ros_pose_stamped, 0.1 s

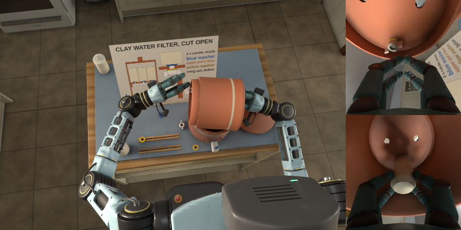R 461 -76 1097, 36 91 21, -59 5 80, 34, tips 19 -25 131, 19 25 130, -19 24 130, -19 -24 131. L 522 69 1104, 25 -93 28, 58 -8 -81, 0, tips 19 8 131, 19 -8 131, -19 -8 131, -19 9 131. Base. Camera 116 150 1941, 32 -3 -95, -11 -99 0
right_pose: {position: {x: 0.4615, y: -0.0761, z: 1.0971}, orientation: {x: -0.070, y: 0.625, z: 0.686, w: 0.367}}
right_gripper: {position: 0.0340}
right_thumb: {thumb_x: 0.0188, thumb_y: -0.0252, thumb_z: 0.1307}
right_index: {index_x: 0.0186, index_y: 0.0250, index_z: 0.1301}
right_middle: {middle_x: -0.0186, middle_y: 0.0242, middle_z: 0.1303}
right_ring: {ring_x: -0.0186, ring_y: -0.0244, ring_z: 0.1305}
left_pose: {position: {x: 0.5221, y: 0.0693, z: 1.1044}, orientation: {x: 0.092, y: 0.595, z: -0.730, w: 0.324}}
left_gripper: {position: 0.0000}
left_thumb: {thumb_x: 0.0185, thumb_y: 0.0078, thumb_z: 0.1312}
left_index: {index_x: 0.0186, index_y: -0.0082, index_z: 0.1311}
left_middle: {middle_x: -0.0186, middle_y: -0.0085, middle_z: 0.1311}
left_ring: {ring_x: -0.0186, ring_y: 0.0093, ring_z: 0.1308}
base: {forward: 0.0000, left: 0.0000, turn_left: 0.000}

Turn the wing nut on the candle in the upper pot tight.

right_pose: {position: {x: 0.4614, y: -0.0761, z: 1.0974}, orientation: {x: -0.070, y: 0.624, z: 0.686, w: 0.368}}
right_gripper: {position: 0.0188}
right_thumb: {thumb_x: 0.0179, thumb_y: -0.0084, thumb_z: 0.1260}
right_index: {index_x: 0.0226, index_y: -0.0002, index_z: 0.1201}
right_middle: {middle_x: -0.0146, middle_y: 0.0001, middle_z: 0.1213}
right_ring: {ring_x: -0.0146, ring_y: 0.0008, ring_z: 0.1205}
left_pose: {position: {x: 0.5202, y: 0.0598, z: 1.1057}, orientation: {x: 0.093, y: 0.595, z: -0.730, w: 0.324}}
left_thumb: {thumb_x: 0.0185, thumb_y: 0.0041, thumb_z: 0.1312}
left_index: {index_x: 0.0186, index_y: -0.0044, index_z: 0.1312}
left_middle: {middle_x: -0.0186, middle_y: -0.0048, middle_z: 0.1311}
left_ring: {ring_x: -0.0186, ring_y: 0.0053, ring_z: 0.1308}
